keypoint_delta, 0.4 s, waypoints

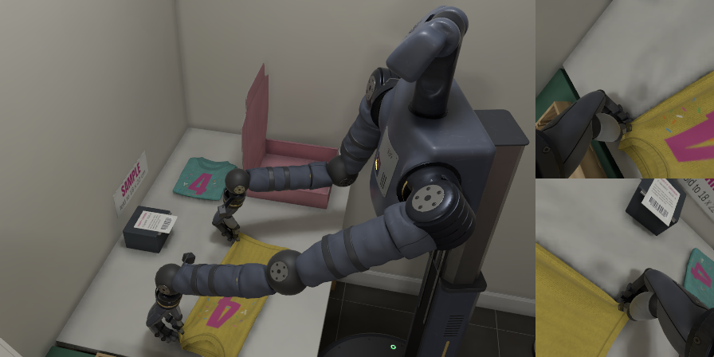R -102 1236 1220, 40 91 -15, -85 42 31, 0, tips 12 41 124, 21 50 126, 1 51 126, -13 47 121, -28 49 109. L -234 1237 886, 40 91 -15, 85 -42 -31, 0, tips 14 -41 124, 22 -53 126, 3 -49 125, -13 -47 121, -27 -49 110. Base. Camera 1264, 0 63 77, 100 0 0

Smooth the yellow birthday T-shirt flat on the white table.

R500500500524488491476512509t503482500i500520500m503517499r500517500l500521500 L500500500524488491476512509t501518500i499483499m502480500r500481500l498480500
